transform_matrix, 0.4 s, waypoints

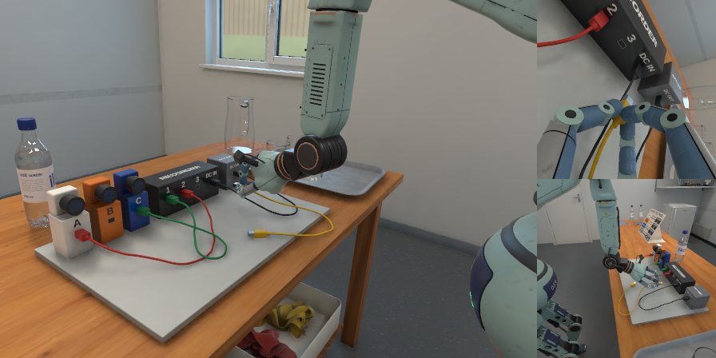R 573 -73 88, 84 -19 -50, 6 -90 43, 4, tips 0 -14 145, 2 1 140, -12 8 145. Base. Camera 95 548 389, 52 -78 -34, -82 -56 5
matrix: 0.534 0.060 0.843 0.573 0.395 -0.900 -0.187 -0.073 0.747 0.433 -0.504 0.088; gripper: 0.004; thumb: 0.000 -0.014 0.145; index: 0.002 0.001 0.140; middle: -0.012 0.008 0.145
base: 0.000 0.000 0.000

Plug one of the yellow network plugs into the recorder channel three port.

matrix: 0.444 0.169 0.880 0.635 0.465 -0.883 -0.065 -0.036 0.766 0.438 -0.470 0.073; gripper: 0.017; thumb: -0.001 0.013 0.128; index: -0.011 -0.004 0.131; middle: 0.016 -0.018 0.117
